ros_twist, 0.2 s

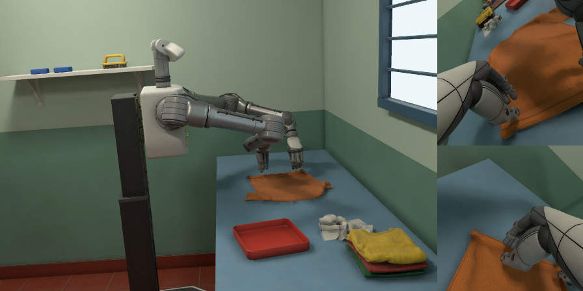R 518 260 863, 2 6 -100, 24 97 7, 14, tips 16 35 134, 25 66 136, 7 66 135, -12 66 131. L 691 261 860, 0 1 -100, -2 100 1, 14, tips 16 -35 134, 25 -65 135, 6 -66 135, -11 -66 131. Base. Camera 41 -1830 1482, 12 97 -22, 99 -14 -7

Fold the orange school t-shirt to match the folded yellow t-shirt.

right_twist: {linear: {x: -0.015, y: 0.031, z: -0.019}, angular: {x: 0.02, y: -0.01, z: 0.11}}
right_gripper: {position: 0.014}
right_thumb: {thumb_x: 0.000, thumb_y: 0.000, thumb_z: 0.000}
right_index: {index_x: 0.000, index_y: 0.000, index_z: 0.000}
right_middle: {middle_x: 0.000, middle_y: 0.000, middle_z: 0.000}
right_ring: {ring_x: 0.000, ring_y: 0.000, ring_z: 0.000}
left_twist: {linear: {x: -0.010, y: -0.004, z: -0.010}, angular: {x: 0.00, y: 0.00, z: -0.18}}
left_gripper: {position: 0.014}
left_thumb: {thumb_x: 0.000, thumb_y: 0.000, thumb_z: 0.000}
left_index: {index_x: 0.000, index_y: 0.000, index_z: 0.000}
left_middle: {middle_x: 0.000, middle_y: 0.000, middle_z: 0.000}
left_ring: {ring_x: 0.000, ring_y: 0.000, ring_z: 0.000}
cmd_vel: {linear: {x: 0.000, y: 0.000}, angular: {z: 0.00}}
